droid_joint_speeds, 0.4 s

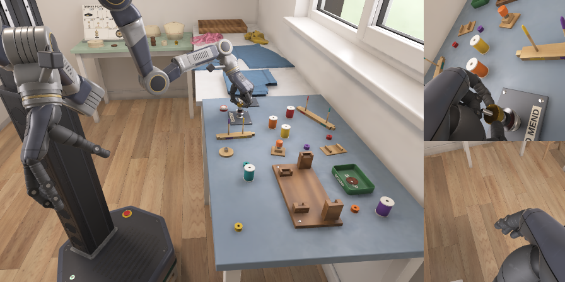R joints -76 39 86 140 -54 -97 63, 347 -274 255, 52 20 -83, -15 -94 -32, 96, tips 15 -12 123, 21 106 124, 4 106 125, -13 107 122, -28 104 102. L joints 42 19 13 79 31 -86 -72, 414 456 55, 0 0 -100, -95 30 0, 10, tips 17 -29 107, 18 -64 108, 7 -44 63, -9 -41 57, -21 -41 51. Torso joints 652. Base. Camera 713 -522 591, -33 75 -57, 92 40 -1

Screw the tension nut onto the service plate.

[0.01, 0.00, 0.00, 0.00, 0.01, 0.00, -0.01, 0.00, 0.000, 0.000, 0.000, 0.000, 0.000, 0.000, 0.000, 0.000, 0.000, 0.000, 0.000, 0.000, 0.000, 0.000, 0.000, 0.21, 0.76, -0.44, -1.11, 0.04, -0.82, -1.70, 1.00, 0.000, 0.000, 0.000, 0.000, 0.000, 0.000, 0.000, 0.000, 0.000, -0.002, -0.004, -0.004, 0.000, 0.000, 0.000, 0.000, 0.000, 0.000, 0.000]
